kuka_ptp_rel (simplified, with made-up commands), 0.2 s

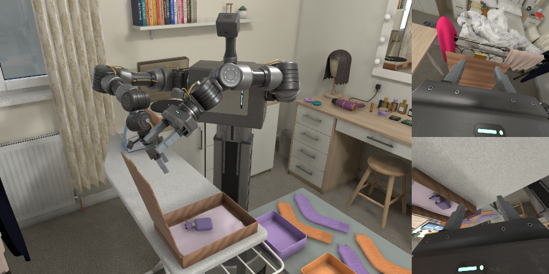R joints 105 33 -106 102 -62 28 -131, 501 -152 1039, -17 37 -91, -91 -41 0, 72. L joints 113 5 -101 58 -38 5 115, 775 -54 1281, 65 -55 -53, -65 -76 0, 65. Torso joints 770. Base. Camera 1491 307 1680, -86 -25 -43, -28 96 0

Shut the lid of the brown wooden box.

R: PTP_REL {A1 -0.05, A2 0.08, A3 -0.09, A4 -0.21, A5 0.01, A6 0.11, A7 -0.28}
L: PTP_REL {A1 -1.73, A2 -3.88, A3 -1.02, A4 -7.11, A5 1.16, A6 2.31, A7 -1.93}
L: GRIP(62.2)
